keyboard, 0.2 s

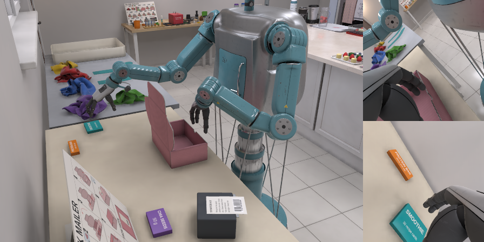R -397 624 1407, -11 97 20, -88 0 -47, 96, tips 15 -10 123, 21 104 125, 4 104 125. L 58 596 1176, 0 100 0, 38 0 -92, 78, tips 15 -1 125, 21 -94 125, 4 -94 126. Base. Camera 718, -1 44 90, 100 3 0

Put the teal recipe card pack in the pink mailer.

B 25 0 -1.1
